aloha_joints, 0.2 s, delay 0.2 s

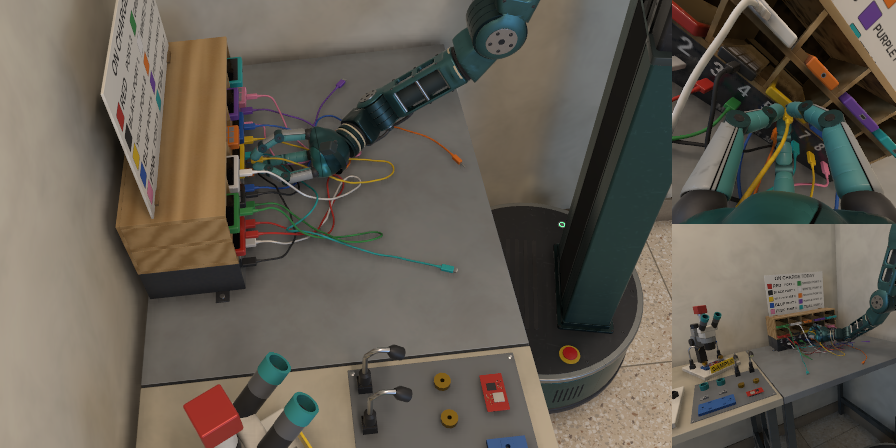R joints -12 10 48 111 -49 -46, 569 197 88, 95 30 0, 30 -94 19, 3, tips 0 -9 152, 11 6 153, -8 4 152. Torso joints 726. Base. Camera 245 1081 1058, 13 -61 -78, -99 -14 -6
[-0.208, 0.172, 0.838, 1.936, -0.853, -0.799, 0.02, 0.000, -0.009, 0.152, 0.011, 0.006, 0.153, -0.008, 0.004, 0.152, 0.726, 0.000, 0.000, 0.000]

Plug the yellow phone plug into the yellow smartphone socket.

[-0.221, 0.168, 0.849, 1.988, -0.855, -0.741, 0.00, 0.000, -0.008, 0.153, 0.001, 0.000, 0.148, 0.004, -0.002, 0.145, 0.726, 0.000, 0.000, 0.000]
